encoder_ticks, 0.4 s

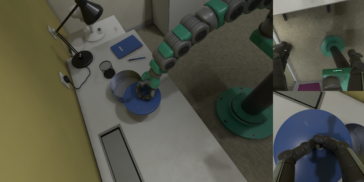R joints -5 21 -1 10 0 15 68, 941 -129 154, 56 5 -83, 41 -89 22, 3, tips 0 -13 144, 12 -3 142, -12 17 148. L joints 2 3 5 21 -10 28 79, 514 284 347, 0 0 -100, -14 -99 0, 126, tips 0 75 145, 12 -74 147, -12 -74 147. Camera 996 252 854, -5 -51 -86, -93 35 -15
1996,2283,2040,2163,2051,2213,2817,3,0,-13,144,12,-3,142,-12,17,148,2074,2087,2105,2288,1936,2371,2943,126,0,75,145,12,-74,147,-12,-74,147

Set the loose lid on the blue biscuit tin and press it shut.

2024,2305,2068,2131,2039,2231,2798,0,0,-3,140,12,-5,142,-12,1,142,2074,2087,2105,2288,1936,2371,2943,126,0,75,145,12,-74,147,-12,-74,147
